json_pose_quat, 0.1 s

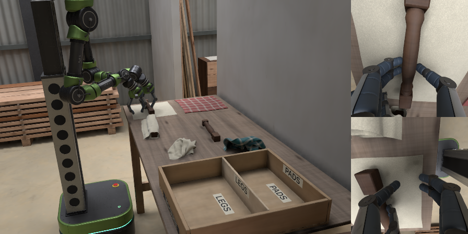R 331 -89 37, 0 0 -100, -100 0 0, 39, tips 0 -28 145, 12 28 147, -12 28 146. L 417 -1 30, 0 1 -100, 100 1 0, 25, tips 0 21 145, 12 -22 147, -12 -22 147. Base. Camera 104 -1969 685, 23 91 -35, 97 -26 -4
{"right": {"position": [0.331, -0.089, 0.037], "rotation": [0.002, -0.707, 0.707, 0.000], "gripper": 0.039, "thumb": [0.000, -0.028, 0.145], "index": [0.012, 0.028, 0.147], "middle": [-0.012, 0.028, 0.146]}, "left": {"position": [0.417, -0.001, 0.030], "rotation": [0.002, -0.705, -0.709, -0.003], "gripper": 0.025, "thumb": [0.000, 0.021, 0.145], "index": [0.012, -0.022, 0.147], "middle": [-0.012, -0.022, 0.147]}, "base": [0.000, 0.000, 0.000]}

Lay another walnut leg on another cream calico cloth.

{"right": {"position": [0.331, -0.088, 0.037]}, "left": {"position": [0.417, -0.002, 0.025], "rotation": [0.001, -0.705, -0.709, -0.002], "gripper": 0.011, "thumb": [0.000, 0.008, 0.140], "index": [0.012, -0.009, 0.143], "middle": [-0.012, -0.009, 0.143]}}
